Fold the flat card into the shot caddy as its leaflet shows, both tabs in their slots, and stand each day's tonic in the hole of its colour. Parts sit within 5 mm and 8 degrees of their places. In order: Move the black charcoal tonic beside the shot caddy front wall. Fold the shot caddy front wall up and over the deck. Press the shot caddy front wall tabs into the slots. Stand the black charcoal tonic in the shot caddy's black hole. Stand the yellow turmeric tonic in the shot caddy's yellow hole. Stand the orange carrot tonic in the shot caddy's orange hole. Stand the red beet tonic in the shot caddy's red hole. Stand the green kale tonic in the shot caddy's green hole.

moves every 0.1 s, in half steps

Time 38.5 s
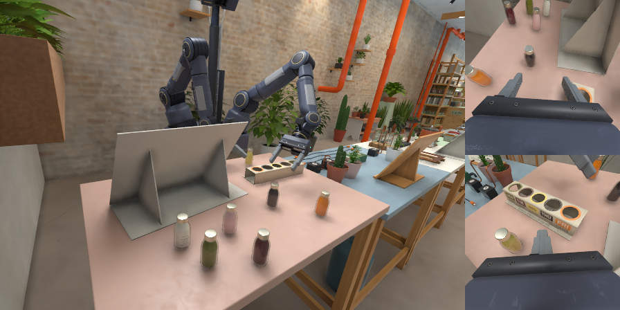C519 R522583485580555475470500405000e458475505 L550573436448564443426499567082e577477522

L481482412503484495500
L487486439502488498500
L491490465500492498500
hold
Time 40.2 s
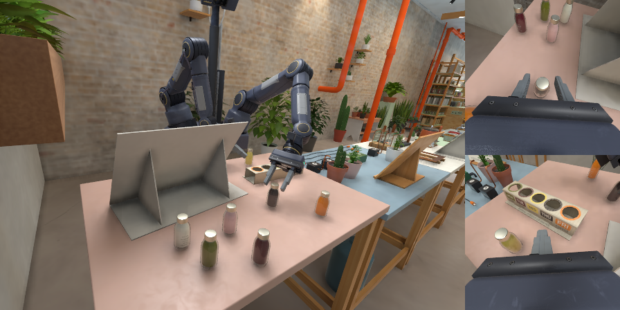C519 R522583485580555475470500405000e458475505 L539581410455566440420500560050e570488502

hold
hold
hold
L498498502500500500466
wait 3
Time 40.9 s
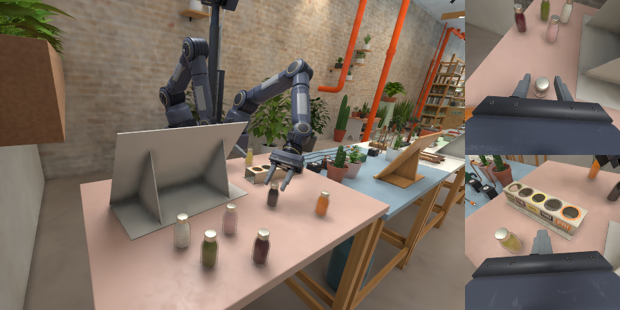C519 R522583485580555475470500405000e458475505 L539581410455566440420500560049e570488502

hold
hold
hold
hold
L498480502
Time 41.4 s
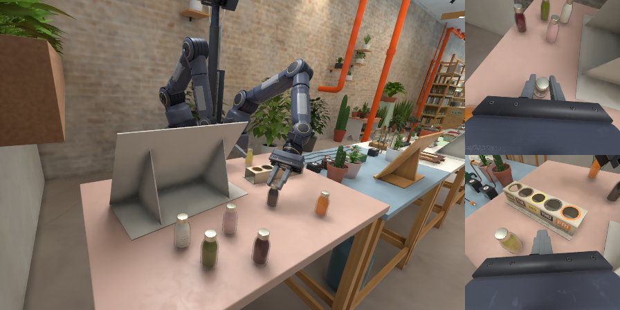C519 R522583485580555475470500405000e458475505 L539581410455566440420500560027e570488502

L498450502
L498432523
L501434557500504500500
L504448585500506500500
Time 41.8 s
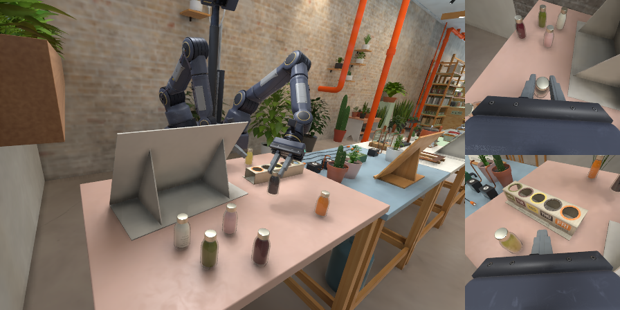C519 R522583485580555475470500405000e458475505 L539570415454566440421500561027e568478509

L506468599500508500500e522458573
L506478607500508500500e523464577
L504484607500508500500e512466573
L502482609500508500500
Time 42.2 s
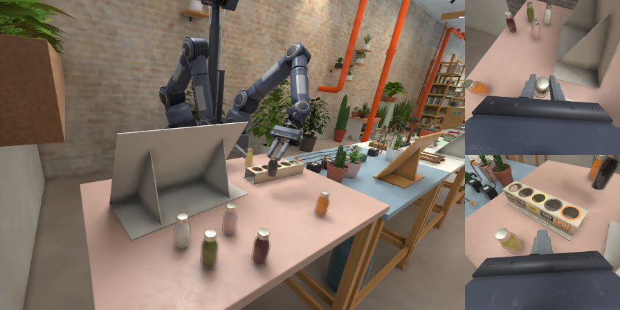C519 R522583485580555475470500405000e458475505 L541564437452566442424500565027e571469526

L505482611500508500500
L504484609500510500500
L504488607500510500500
L504500587
